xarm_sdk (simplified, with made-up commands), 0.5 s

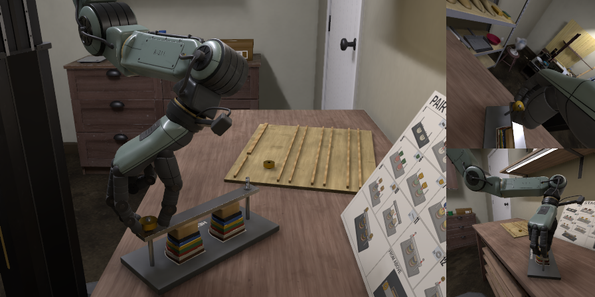R 444 -369 106, 0 0 -100, -91 -42 0, 24, tips 20 33 149, 31 76 151, 8 77 150, -13 52 68. Base. Camera 737 -924 452, -27 90 -35, 96 28 -2
arm.set_servo_cartesian([444.1, -369.2, 105.6, -180.0, 0.1, -65.3])
arm.set_gripper_position(178)
arm.move_thumb(20.4, 33.1, 148.8)
arm.move_index(31.3, 75.9, 150.7)
arm.move_middle(8.3, 77.0, 149.9)
arm.move_ring(-13.3, 51.6, 67.6)
base.move(0.0, 0.0, 0.0)

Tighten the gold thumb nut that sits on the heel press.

arm.set_servo_cartesian([443.4, -369.0, 104.8, -180.2, 0.0, -17.8])
arm.set_gripper_position(284)
arm.move_thumb(19.3, 27.8, 148.8)
arm.move_index(30.5, 86.5, 149.8)
arm.move_middle(8.3, 84.3, 150.0)
arm.move_ring(-13.3, 48.3, 76.1)
